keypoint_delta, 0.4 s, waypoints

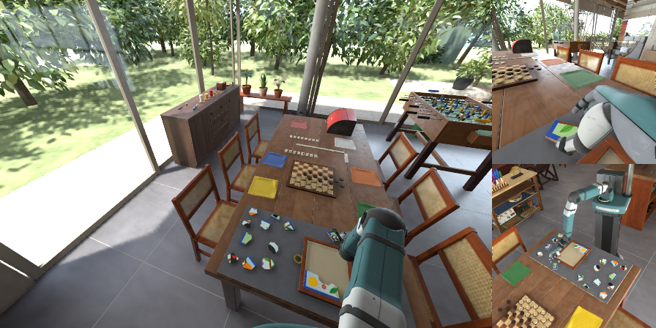R 514 922 556, -16 77 61, 96 -1 27, 36, tips 15 12 124, 16 82 125, 6 44 74. Base. Camera 1744, 0 61 79, 100 0 0

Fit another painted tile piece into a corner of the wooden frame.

R498530514504499503495499501t499500500i500499500m500500500 B500500500
